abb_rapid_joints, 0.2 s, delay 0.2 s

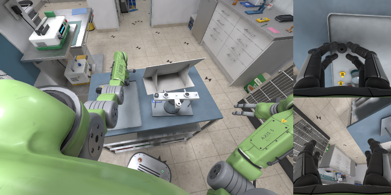R joints 20 -26 86 76 125 142 14, 494 -350 281, 41 -15 -90, 3 99 -15, 126, tips 18 -74 147, 18 74 147, -18 74 147, -18 -74 147. L joints 24 42 3 49 142 116 149, 596 428 34, -1 -1 -100, -85 -53 1, 21, tips 19 18 146, 18 -18 147, -18 -19 147, -18 18 147. Torso joints 782. Base. Head 23 57. Camera 98 28 765, 50 21 -84, 39 -92 0
T_ROB_R: MoveAbsJ [20.4,-25.9,85.8,76.0,124.6,142.0,14.1], vmax, fine, tool0;
T_ROB_R: g_MoveTo 126.1;
T_ROB_R: Set_thumb [18.4,-73.9,146.7];
T_ROB_R: Set_index [18.4,73.7,146.7];
T_ROB_R: Set_middle [-18.4,73.7,146.7];
T_ROB_R: Set_ring [-18.4,-73.7,146.7];
T_ROB_L: MoveAbsJ [24.2,42.2,3.2,48.7,141.5,116.0,149.5], vmax, fine, tool0;
T_ROB_L: g_MoveTo 20.9;
T_ROB_L: Set_thumb [18.7,18.4,146.3];
T_ROB_L: Set_index [18.4,-18.5,146.8];
T_ROB_L: Set_middle [-18.4,-18.7,146.6];
T_ROB_L: Set_ring [-18.4,18.4,146.5];
Set_torso [781.8];
Set_base [0.0,0.0,0.0];
Set_head [23.2,57.2];

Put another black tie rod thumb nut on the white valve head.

T_ROB_R: Set_thumb [18.4,-73.8,146.7];
T_ROB_R: Set_ring [-18.4,-73.6,146.7];
T_ROB_L: MoveAbsJ [24.2,42.9,1.8,47.4,143.3,112.6,151.2], vmax, fine, tool0;
T_ROB_L: g_MoveTo 20.6;
T_ROB_L: Set_thumb [18.7,18.5,146.3];
T_ROB_L: Set_index [18.4,-18.2,146.9];
T_ROB_L: Set_middle [-18.4,-18.1,146.9];
T_ROB_L: Set_ring [-18.4,18.8,146.6];
